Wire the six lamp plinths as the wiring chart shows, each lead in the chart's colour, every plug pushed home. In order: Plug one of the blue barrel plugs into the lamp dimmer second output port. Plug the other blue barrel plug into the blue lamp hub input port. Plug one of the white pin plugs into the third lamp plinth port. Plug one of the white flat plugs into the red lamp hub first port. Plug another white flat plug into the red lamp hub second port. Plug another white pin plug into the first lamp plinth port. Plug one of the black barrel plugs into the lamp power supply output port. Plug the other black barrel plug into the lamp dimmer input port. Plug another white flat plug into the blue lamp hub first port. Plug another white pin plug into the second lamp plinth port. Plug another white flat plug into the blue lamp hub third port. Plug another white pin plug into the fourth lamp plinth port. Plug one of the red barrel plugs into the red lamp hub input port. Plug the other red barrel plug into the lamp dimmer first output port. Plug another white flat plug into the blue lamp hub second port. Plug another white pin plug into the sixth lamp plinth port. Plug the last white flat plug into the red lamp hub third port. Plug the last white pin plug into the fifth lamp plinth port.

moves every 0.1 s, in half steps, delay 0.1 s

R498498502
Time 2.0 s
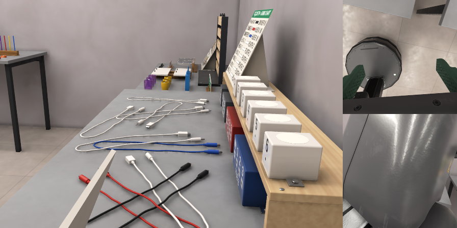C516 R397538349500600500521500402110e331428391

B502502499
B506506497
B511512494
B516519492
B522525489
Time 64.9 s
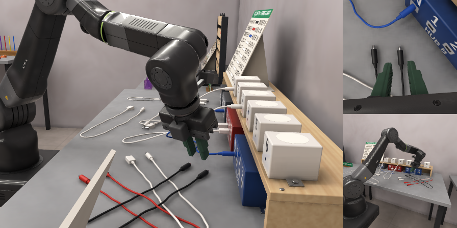C516 R516576424528589536580500440023e434489460

R509534517
R511546519
R509546515
R505538510
R502528506
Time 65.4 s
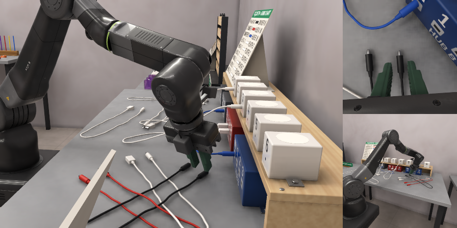C516 R518586427527589536580500440023e439492460

R500514504
hold
hold
R498498502500500500485
hold
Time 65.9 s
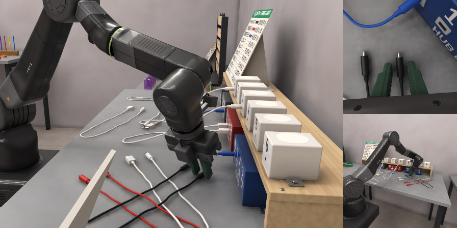C516 R519589428527589536580500440023e439493460

hold
hold
R498494500
R496478500
R496464500
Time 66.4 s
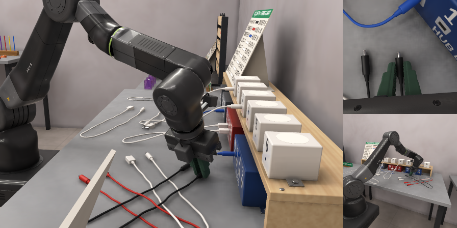C516 R518588428528589536580500440011e439492460

R494460498
R494464496
R496476498
R498492502
hold
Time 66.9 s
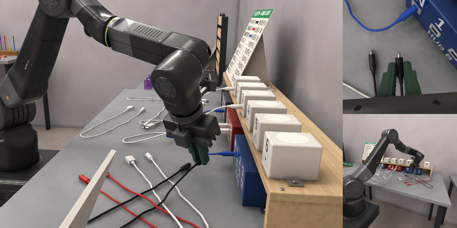C516 R518581427527589536580500440011e436490461

hold
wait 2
R498498504
R498498506
hold
hold
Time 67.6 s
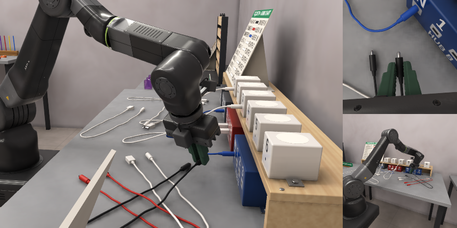C516 R517581427527589536580500440011e436490461

hold
R493488520500502500500
R486476543500506500500
R478460569498510500500
R471450587500514500500
